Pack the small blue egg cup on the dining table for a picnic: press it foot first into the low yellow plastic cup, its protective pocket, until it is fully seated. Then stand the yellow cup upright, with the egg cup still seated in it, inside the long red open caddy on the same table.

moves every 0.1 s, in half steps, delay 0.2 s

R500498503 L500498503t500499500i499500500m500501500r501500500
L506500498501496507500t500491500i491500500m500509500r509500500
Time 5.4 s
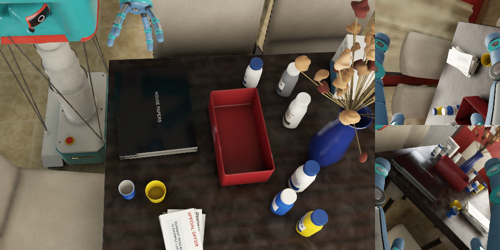C564 R354725373591524533532510406126t500427623i572500623m500572623r428500623e261722411 L473688404497540409411541521126t500573623i573500623m500427623r427500623e526705487

R500498500 L514506491501492517500t500491501i493500502m500507502r507500502
L524516482504484530500t500484503i476500504m500524504r524500504
L534526475507478543500t500498499i497500499m500503499r503500499
L537534469509474552500i501500498m500499498r499500498
L538544464511470561500t500504498i505500497m500495497r495500497
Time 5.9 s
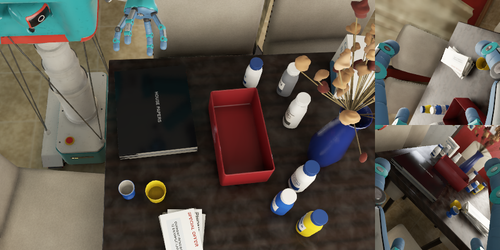C564 R354725373591524533532510406126t500427623i572500623m500572623r428500623e261722411 L478692401498543410403519512101t500559625i556500626m500444626r444500626e526709488

L531552459514468564500t500498501i496500500m500504500r504500500
L521558457515468563500t500483502i474500500m500526500r526500500e499498496
L512564454518466560500t500499500i501500500m500499500r499500500
R500496503 L502570452520466559500i508500499m500492499r492500499
L493564454516470551500
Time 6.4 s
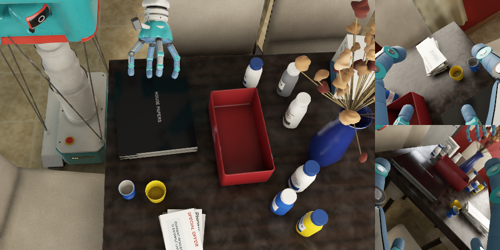C564 R354726373591524533532510406126t500427623i572500623m500572623r428500623e261722411 L485707389496554416409463480087t500553625i548500625m500452625r452500625e526710486

L486550465515476540500e496446480
L484540474514480530500e493430482
L485540476513482528500e492444478
L485540476512482527500e498492466
L481538474513480525500e502542446
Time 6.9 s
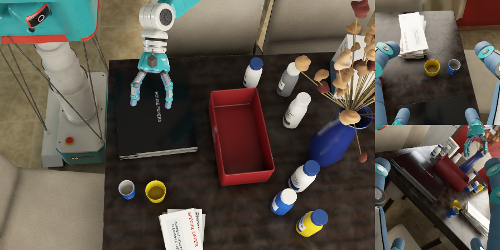C564 R354725373591524533532510406126t500427623i572500623m500572623r428500623e261722411 L482722379493563423436438455109t500561624i561500624m500439624r439500624e525696481

L474540475513480523500e499566433
L471540474515482521500
L467546473516478523500
L449562464520466528500
L432574455524456529500
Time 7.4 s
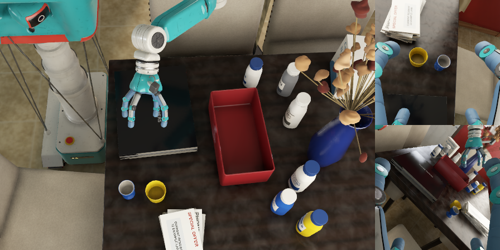C564 R354725373591524533532510406126t500427623i572500623m500572623r428500623e261722411 L476734371493572431461434436109t500561623i561500624m500439624r439500624e524711464

L422578456526448525500
L421578461522442518500
L431572466513436510500
L443564469503430500500
L463548471491430492500e422522430
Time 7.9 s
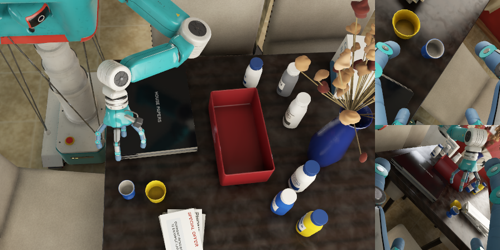C564 R354725373591524533532510406126t500427623i572500623m500572623r428500623e261722411 L457756360508584446513446417109t500561623i561500624m500439624r439500624e505732434

L487530475481436487500e443488443
L506514479476446486500e466470458
L517502483476458486500e479470471
L518496488480472488500e488474482
L512496493486484493500e494480489
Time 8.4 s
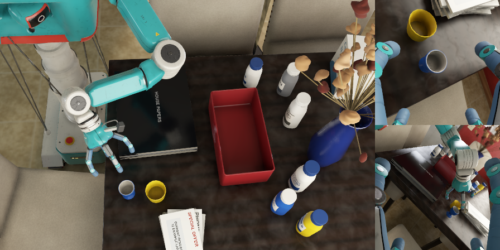C564 R354725373591524533532510406126t500427623i572500623m500572623r428500623e261722411 L455764353547572449546431445109t500561623i561500624m500439624r439500624e491730420

L507496499493492498500e499488496
hold
L501496502
hold
hold
hold
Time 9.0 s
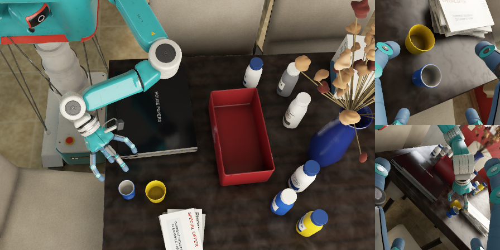C564 R354725373591524534532510406126t500427623i572500623m500572623r428500623e261722411 L457763351553567448548426453109t500561623i561500624m500439624r439500624e490727418

L500496503
L500494503
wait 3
L503516495501500502500e497496497
L507534486503500503500e499492496
L509546480503500503500e494490492
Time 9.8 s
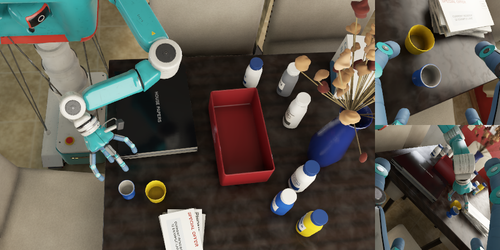C564 R354725373591524534532510406126t500427623i572500623m500572623r428500623e261722411 L457763351553567448548426453109t500561623i561500624m500439624r439500624e490727418

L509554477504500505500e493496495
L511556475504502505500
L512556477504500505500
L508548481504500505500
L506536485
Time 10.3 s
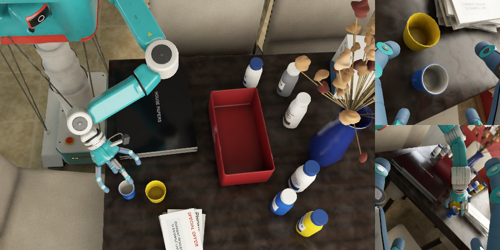C564 R354725373591524533532510406126t500427623i572500623m500572623r428500623e261722411 L460778345550571450550429450109t500561623i561500624m500439624r439500624e487728417

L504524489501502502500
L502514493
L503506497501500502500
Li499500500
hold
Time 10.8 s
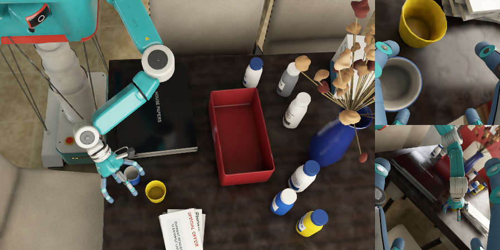C564 R354725373591524533532510406126t500427623i572500623m500572623r428500623e261722411 L461786341549573452552432449109t500561623i562500623m500439624r439500624e485731417

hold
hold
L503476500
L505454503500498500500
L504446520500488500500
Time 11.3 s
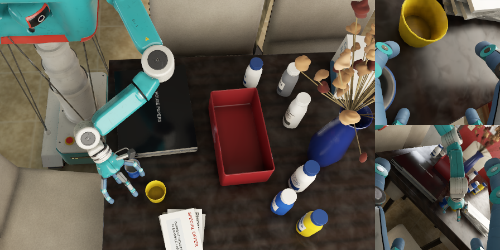C564 R354725373591524534532510406126t500427623i572500623m500572623r428500623e261722411 L461786341548573452552432448109t500561623i561500623m500439624r439500624e486730417

L501452538500478500500
L498468554500474500500e509474498
L497488565500474500500e506468495
L498510564500474500500e501476494
L502530553502476499500e495490494
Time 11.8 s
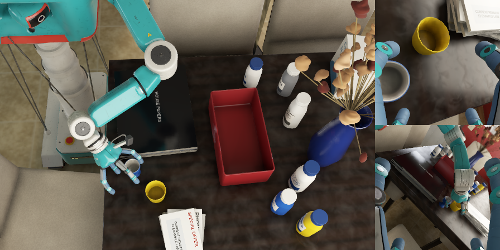C564 R354725373591524534532510406126t500427623i572500623m500572623r428500623e261722411 L462776350555573460560432457109t500561623i561500623m500439624r439500624e488723416

L507538531502482499500e492506496
L509538511e496514501
L508530501
L506518498
L502508499
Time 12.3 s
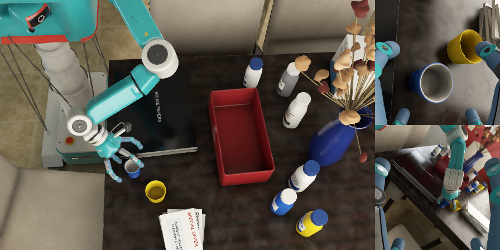C564 R354725373591524534532510406126t500427623i572500623m500572623r428500623e261722411 L463785359561573469565432467109t500561623i561500623m500439624r439500624e487724416

hold
L500498503500498500500
hold
hold
L502496499
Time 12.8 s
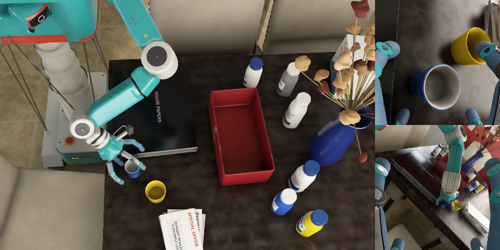C564 R354725373591524534532510406126t500427623i572500623m500572623r428500623e261722411 L464787359561573470565432467109t500561623i561500623m500439624r439500624e487725416

hold
L503494500
L503494500
hold
hold
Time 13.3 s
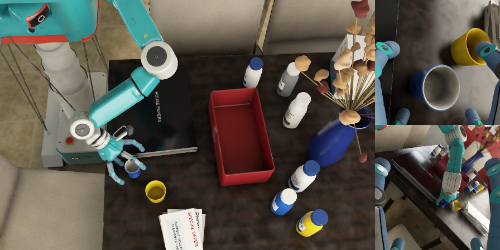C564 R354725373591524533532510406126t500427623i572500623m500572623r428500623e261722411 L464786359561573470565432467109t500561623i561500623m500439624r439500624e487725416

hold
Li485500501r514500501
Li482500502r518500502
Li488500503r513500503
Li482500499r518500499
Li482500498r518500498
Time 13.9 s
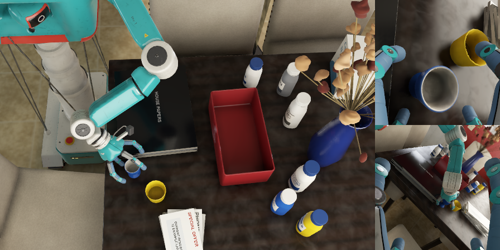C564 R354725373591524534532510406126t500427623i572500623m500572623r428500623e261722411 L464786358561573470565432467109t500561623i549500625m500439624r451500625e487725416

Li482500498r518500498
Li483500496r517500496
Li483500495r517500495
Li483500494r517500494
hold
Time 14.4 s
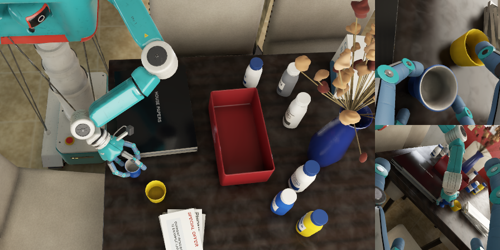C564 R354725373591524534532510406126t500427623i572500623m500572623r428500623e261722411 L464786358561573470565432467109t500561623i529500624m500439624r471500624e487725416

hold
L501486502
L502472499
L508456494498502501500
L515444487500504500500
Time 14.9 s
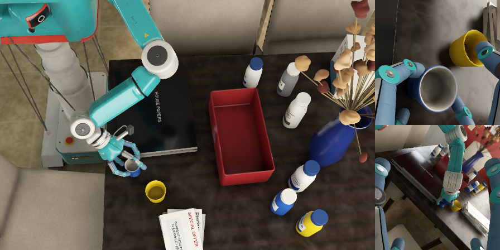C564 R354725373591524534532510406126t500427623i572500623m500572623r428500623e261722411 L464784358561573470565432467109t500561623i528500623m500439624r471500624e487724416

L528442474500506500500
L539450463500506500500
L549464452500506500500
L553482451499506498500
L548494455499506498500
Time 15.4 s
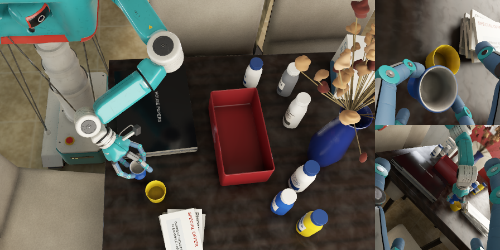C564 R354725373591524533532510406126t500427623i572500623m500572623r428500623e261722411 L473771350559574467564432464109t500561623i528500623m500439624r471500624e492716417

L539498463500506500500
L528500474
L520500483
L509500492
hold
